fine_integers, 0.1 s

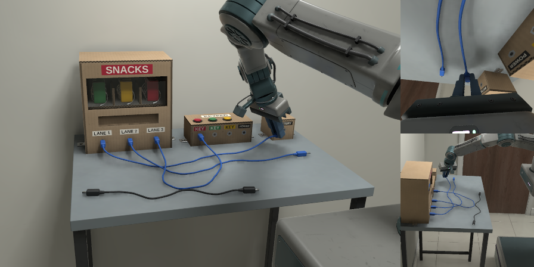R 709 -48 51, 18 -46 -87, 93 36 0, 12. Camera -286 460 441, 90 -25 -34, -26 -96 3
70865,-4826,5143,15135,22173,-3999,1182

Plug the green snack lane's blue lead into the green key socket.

70845,-1061,5630,12106,23700,-3198,0
